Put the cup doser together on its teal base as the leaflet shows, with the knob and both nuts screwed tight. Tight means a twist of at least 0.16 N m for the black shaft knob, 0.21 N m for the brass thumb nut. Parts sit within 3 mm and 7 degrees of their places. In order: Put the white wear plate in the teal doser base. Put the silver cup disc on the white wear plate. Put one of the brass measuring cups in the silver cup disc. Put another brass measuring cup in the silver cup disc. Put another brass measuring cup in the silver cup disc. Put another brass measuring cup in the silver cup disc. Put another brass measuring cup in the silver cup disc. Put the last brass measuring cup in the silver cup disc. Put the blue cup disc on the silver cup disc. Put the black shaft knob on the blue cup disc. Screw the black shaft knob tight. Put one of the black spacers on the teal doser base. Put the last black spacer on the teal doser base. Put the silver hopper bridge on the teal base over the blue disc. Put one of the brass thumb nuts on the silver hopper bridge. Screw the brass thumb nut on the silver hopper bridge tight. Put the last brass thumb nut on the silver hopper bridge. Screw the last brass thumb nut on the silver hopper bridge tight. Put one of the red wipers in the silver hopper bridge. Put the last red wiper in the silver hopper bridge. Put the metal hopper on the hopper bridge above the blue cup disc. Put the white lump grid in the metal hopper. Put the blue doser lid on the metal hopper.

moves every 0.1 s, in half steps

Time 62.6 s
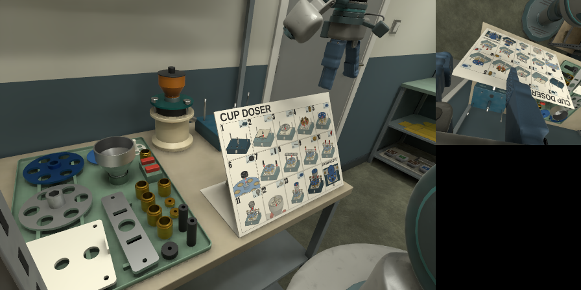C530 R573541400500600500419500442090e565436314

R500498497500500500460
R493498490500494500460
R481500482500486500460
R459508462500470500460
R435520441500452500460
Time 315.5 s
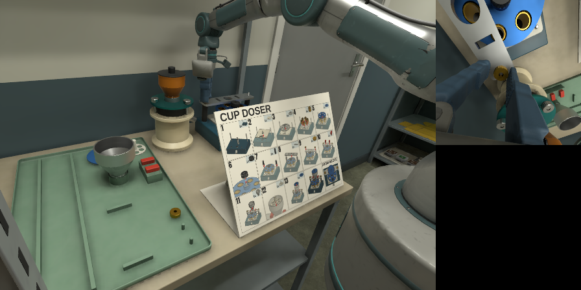C530 R496583470499599489487489401035e555495405

R509494495500458502500
R514494495500430500500
R516496498500406500500
R516498502500394500500
R517498506500388500500
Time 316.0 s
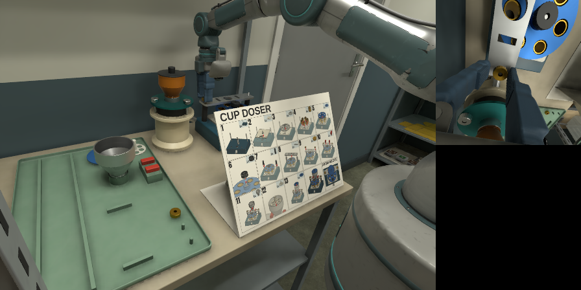C530 R499582471506599491559489420035e554495405

R514498508500388500500
R512498511500388500500
R509496513503388500500
R506496513503388501500
R500496510502398500500
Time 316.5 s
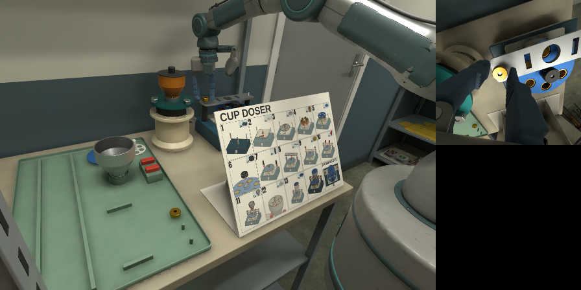C530 R501582474510599501599490509035e554492403

R496498510500416500500
R497500506500444500465
R499500502502474501500
hold
hold
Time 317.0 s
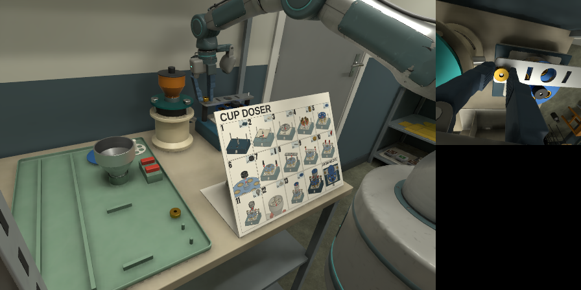C530 R500583475509599505590489542026e553491402

R504496497
hold
R504496495500516500500
R505496494500542500500
R505496489500570500500
R504496487500594500500
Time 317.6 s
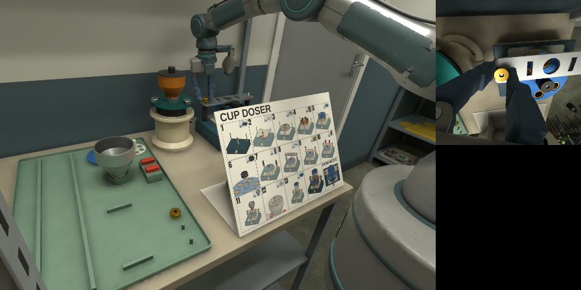C530 R500583474511599502598489515026e553493403

R502496484500606500500
R499496484500610500500
R496496484498612500500
R494496487498612501500
R492496489500612500500
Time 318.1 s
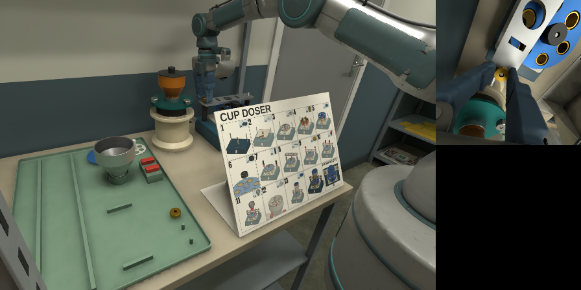C530 R499583471507599492565489425026e554496405

R489496491500612500500
R490496492500602500500
R491496495500584500500
R494496497500556500515
R500496498500526502510
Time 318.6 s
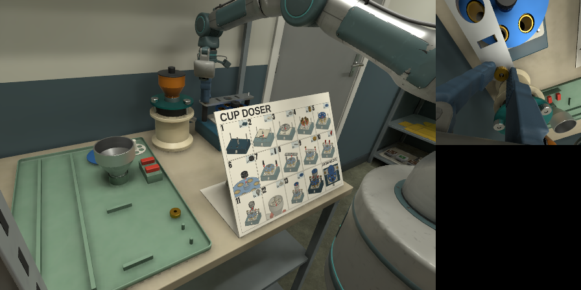C530 R496583470500599489489489401026e555495405

hold
hold
hold
hold
R503498495500486500500
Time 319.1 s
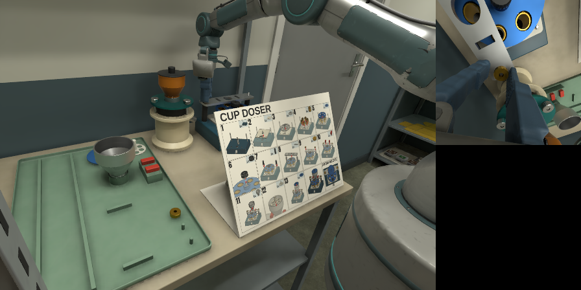C530 R496583470498599489487489401036e555494405

R507496493500460500500
R512496495500430500500
R516496498502406500500
R518498503500392500500
R517496506500388500500
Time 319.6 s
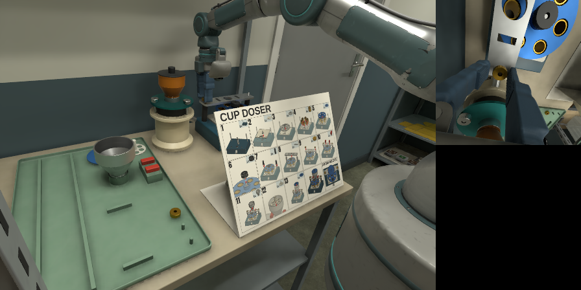C530 R499582470506599491559489420036e554494405

R514498511500388500500
R512496511501388501500
R508498511502388499500
R506496513502388499500
R501498512500398500500
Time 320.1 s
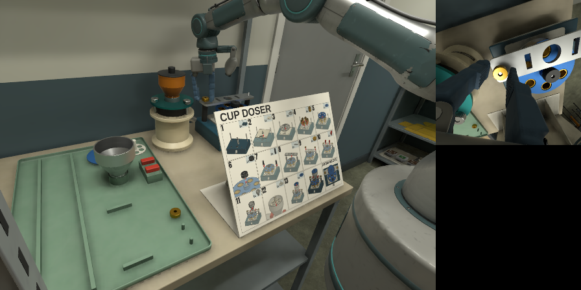C530 R501583474511599501599489509036e553493403

R498498510500416500500
R495498505502444500464
R497498501502474501500
R501496498
hold
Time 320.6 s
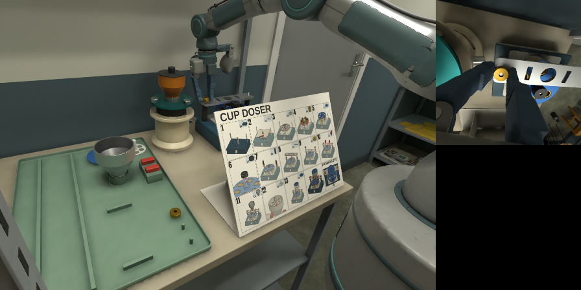C530 R500583475510599505590489542027e553492402

hold
hold
R504496495499516502500
R503496493499542502500
R505496489500570500500
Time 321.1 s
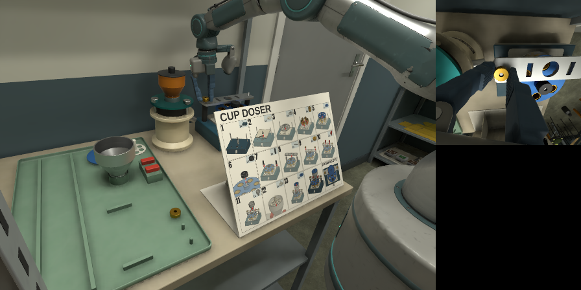C530 R500583475510599503597489523027e553492403

R504496487500594500500
R500496484500606500500
R499496484500610500500
R496496484500612500500
R494496487500612500500
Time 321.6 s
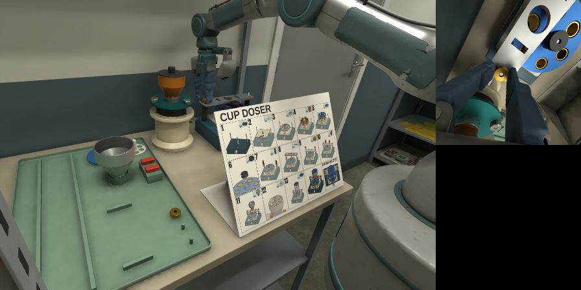C530 R499583471507599492565489425027e554495405

R492496489500612500500
R489496491500612500500
R490496494499602502500
R493496496499584502500
R496496498500556500500
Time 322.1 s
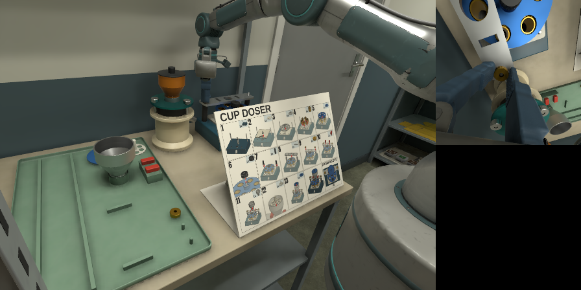C530 R496583470499599489493489401027e555494405

R500496498500526500500
hold
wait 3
R502496498500500500514
R502496498500500500509
hold
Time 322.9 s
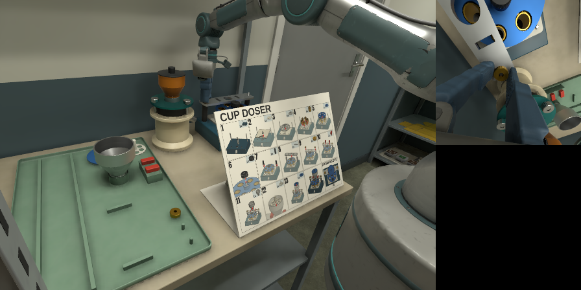C530 R496583470499599489487489402036e555494405

hold
hold
hold
R506498497500486500500
R509498495500460500500
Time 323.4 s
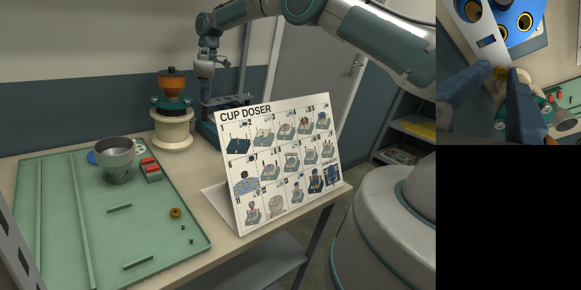C530 R497583470500599489494489401036e555494405

R514496495500430500500
R516496498500406500500
R516496502500392500500
R515498505500388500500
R514498508502388501500
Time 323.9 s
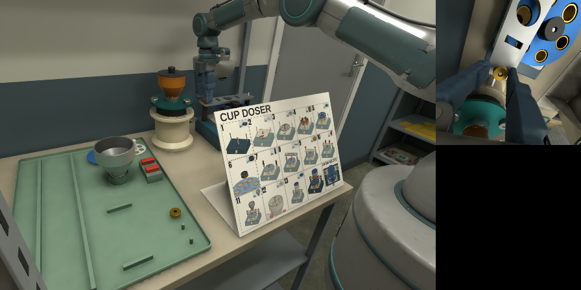C530 R500583471508599493574489434036e554495404

R512496511501388501500
R509496513500388500500
R506498515500388500500
R501498512502400500500
R498498508502416500500
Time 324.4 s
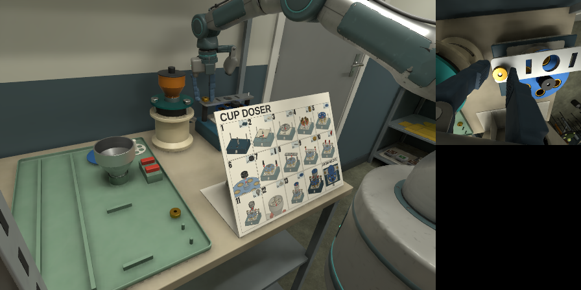C530 R501583475510599503596489525036e554492403

R495498503502444500464
R499498502500474500500
hold
hold
R504498497502516501500
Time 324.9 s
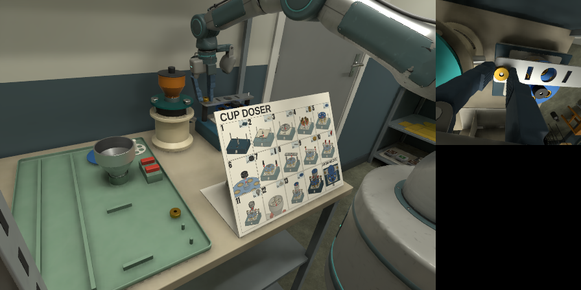C530 R500583475510599504591489539026e553492402

R503498495502542501500
R504498491500572500500
R504498487499596502500
R500498486500608500500
R500498486500612500500
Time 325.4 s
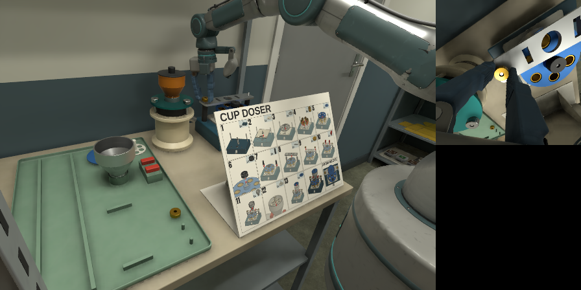C530 R500583472510599496590489458026e553495404

R497498486500614500500
R494498487500614500500
R493498490500614500500
R491498492500612500500
R491498495500602500500
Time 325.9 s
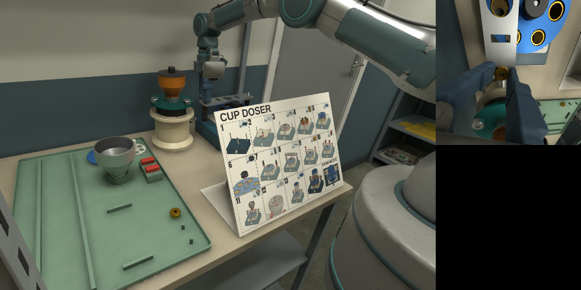C530 R497583470503599489521489403026e554496405

R493498496499586502500
R496498498500558502514
R500498498500526500509
hold
hold
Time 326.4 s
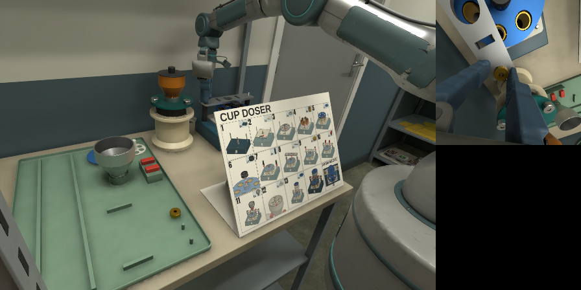C530 R496583470499599489486489402035e555495405

R504496497
hold
R506496497500486500500
R509496495500460500500
R512496495500430502500
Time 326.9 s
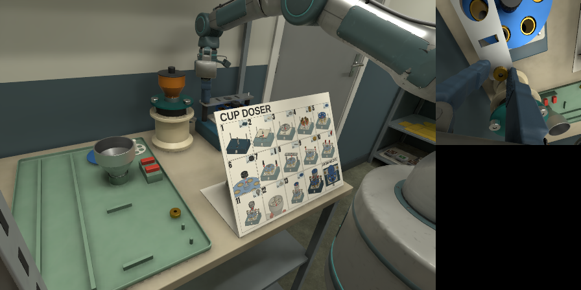C530 R497583470501599489506489401035e555494405

R514496498500406502500
R518496503500392500500
R517498506501388498500
R514498508500388500500
R509498511500388500500
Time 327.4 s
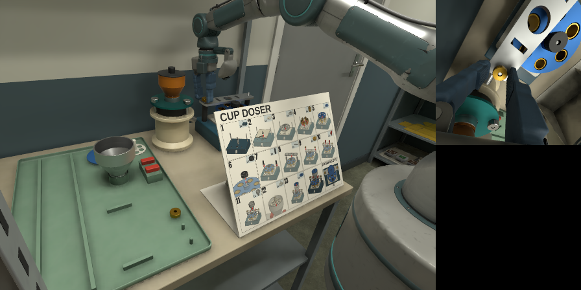C530 R501583472510599495591489460035e554495404

R509496513501388502500
R506496513502388499500
R502496512502398500500
R496498508502416500500
R497498506500444500465
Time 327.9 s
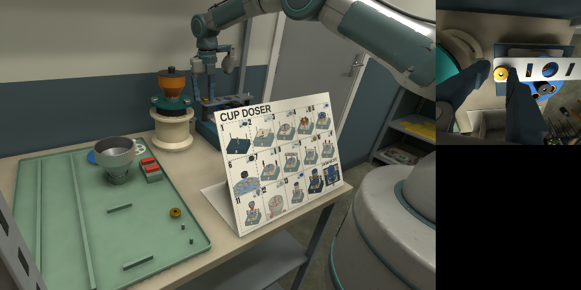C530 R500583475510599504593489536035e553492403

R499498502500474500500
hold
hold
hold
hold
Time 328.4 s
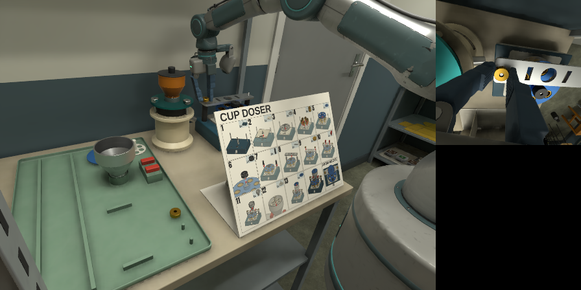C530 R500583475510599505590489542026e553492402

R504498495500516500500
R505498494500542500500
R505498489500570500500
R504498487500592500500
R502498484500606500500
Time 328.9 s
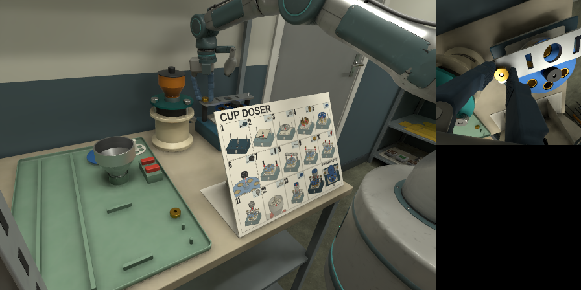C530 R500583473511599498597489477026e553495404

R499498484500612500500
R496498484500612500500
R493498486500612500500
R492498489500612500500
R489498491500612500500
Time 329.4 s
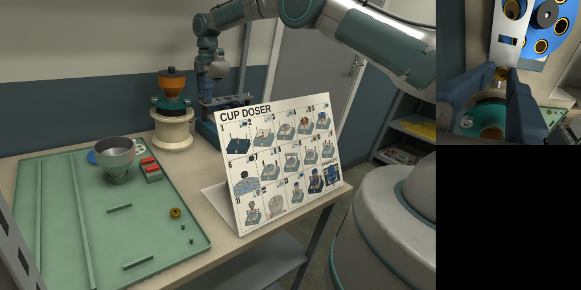C530 R498583471505599490539489409026e554496405

R490498492499602502500
R493498496499584502500
R494498497500556500500
R500498496500526500500
hold
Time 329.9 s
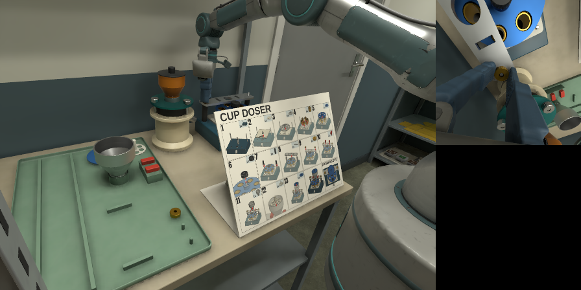C530 R496583470499599489486489402026e555494405

hold
R502498498500498500514
R502498498500498500510
hold
R502498498500500500500
hold
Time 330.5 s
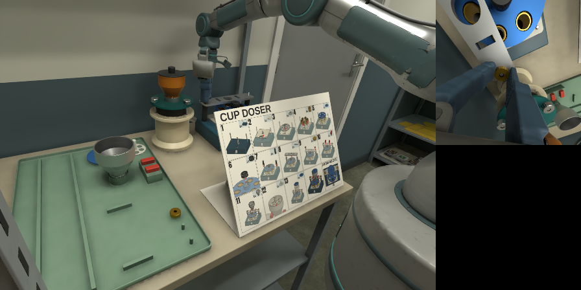C530 R496583470499599489486489402026e555495405

hold
hold
R504496497
R504496497500496500500
R507496495500472500500
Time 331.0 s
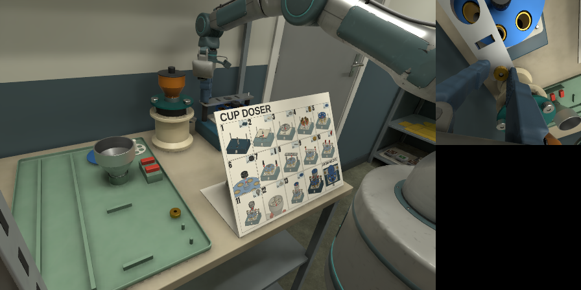C530 R496583470499599489487489401036e555495405

R511496493500444500500
R514496495500416500500
R516496501500398500500
R517498506500390500500
R516498508502390501500
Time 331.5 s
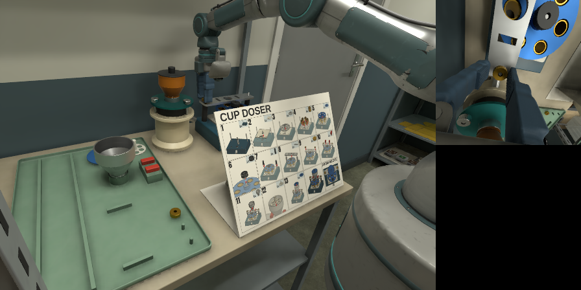C530 R499583471507599491559489420036e554495405

R513496510502388501500
R509496510500388500500
R507498512500388500500
R502498514500392500500
R499496510502406500500
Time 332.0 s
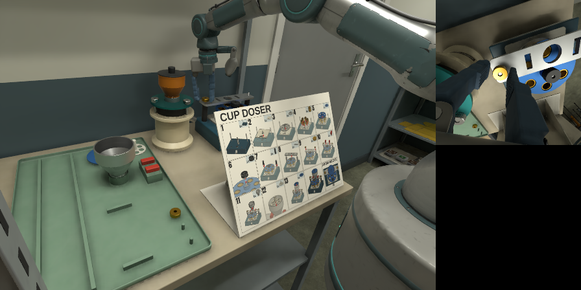C530 R501583474510599500599490509036e554493403

R495498508502428500464
R499498502502460501500
R500498500500486500500
hold
R501498498500506500500
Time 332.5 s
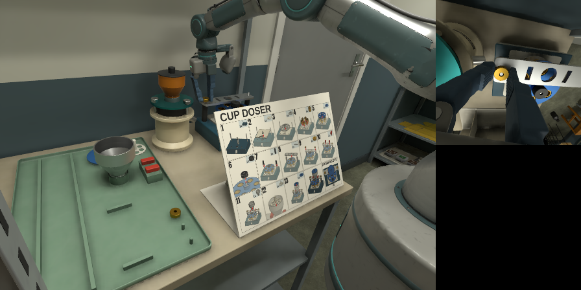C530 R500583475510599504590489542026e553492403

R504498495501528503500
R503498493501556503500
R504498489500584500500
R503498486500602500500
R499498484500612500500
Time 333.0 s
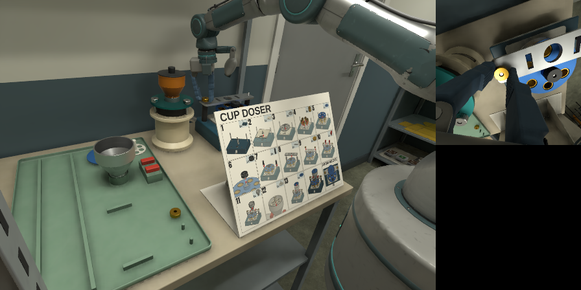C530 R500583473510599499599490487026e553494403

R498498486500614500500
R495498487498612501500
R493498488498612501500
R492498491500612500500
R490498493500608500500
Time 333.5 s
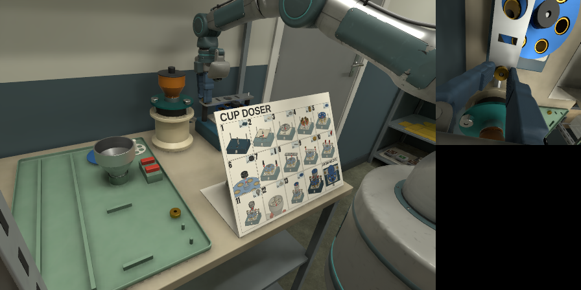C530 R498583470504599490539489409026e554496405

R492498494500594500500
R495498497500574502514
R498498498500542500509
R502498498500514500500
hold
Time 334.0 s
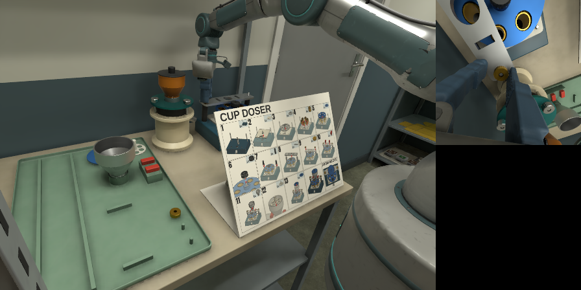C530 R496583470499599489486489402036e555494405

hold
hold
R504496497500496500500
R507496495500472500500
R511496495500444500500
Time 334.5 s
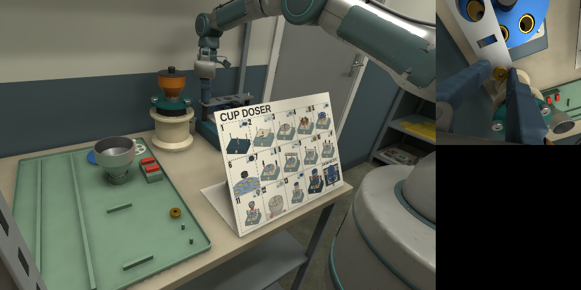C530 R497583470500599489500489401036e555494405

R514496497500416500500
R516496501500398500500
R516498504500390500500
R515496507500388500500
R513496510500388500500
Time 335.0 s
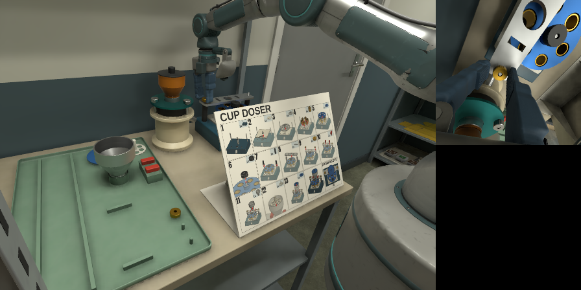C530 R500583471509599494581489442036e554495404

R511496512500388500500
R507498512500390500500
R502498514502392499500
R499498510502406500500
R497498508500428502464
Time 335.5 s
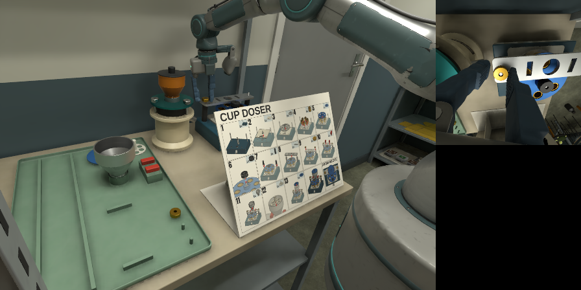C530 R500583475510599503594489531036e553492403

R499498504499460502500
R500498500502486501500
hold
R504498497500506500500
R503498495500528500500
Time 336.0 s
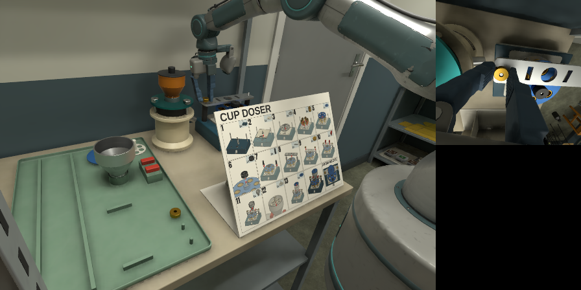C530 R500583475510599504592489539027e553492402

R504498491500556500500
R505498487500582500500
R504498484500602500500
R501498484500610500500
R498498484500612500500
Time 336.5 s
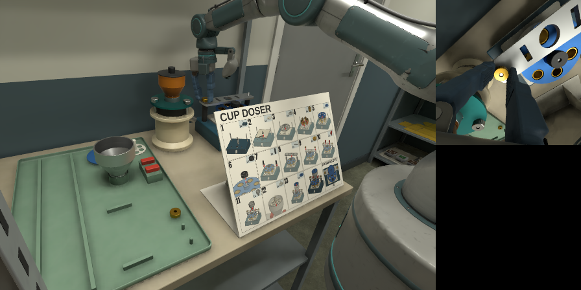C530 R500583472510599496590489457027e553494404

R495498485500612500500
R493498488500612500500
R490498490499612501500
R490498493499608502500
R492498494500592500500
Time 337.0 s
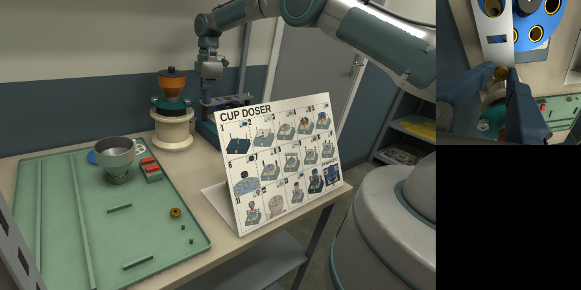C530 R497583470501599489505489401027e555495405

R493498496500572500500
R496498498500542500500
hold
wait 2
R502498498500500500515
R502498498500500500509
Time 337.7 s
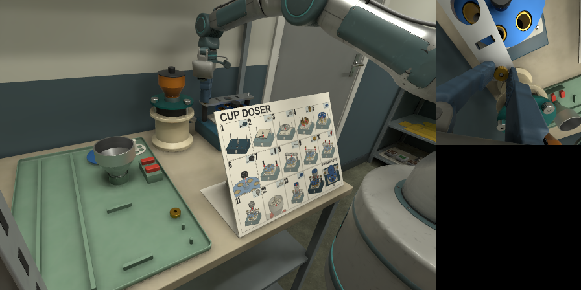C530 R496583470499599489486489402027e555495405

hold
hold
hold
hold
R506496497500486502500
R509494495500460502500
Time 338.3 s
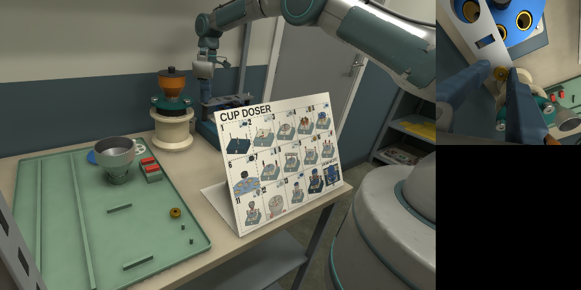C530 R496583470499599489490489401036e555494405

R514494495500430500500
R516498498500406500500
R516498502500392500500
R517498506500388500500
R514496508500388500500
